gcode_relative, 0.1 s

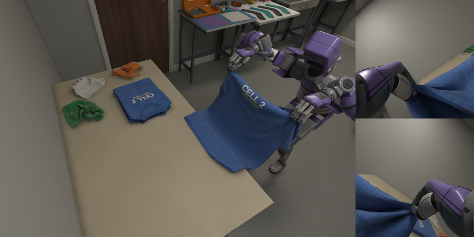R 592 -185 1088, 58 0 -81, 81 0 58, 0, tips 15 46 121, 19 58 125, 5 59 126, -13 53 122. L 591 213 1089, 59 0 -81, -81 0 -59, 0, tips 14 -46 121, 16 -61 126, 3 -57 124, -13 -53 122. Base. Camera 1316 492 1697, -34 -59 -73, -88 48 2

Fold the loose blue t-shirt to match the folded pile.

T1 G91 G1 X0.2 Y-0.6 Z-14.0 A-0.1 B1.7 C0.0 S0.0
T2 G91 G1 X0.0 Y0.6 Z-14.0 A0.0 B1.5 C0.0 S0.0
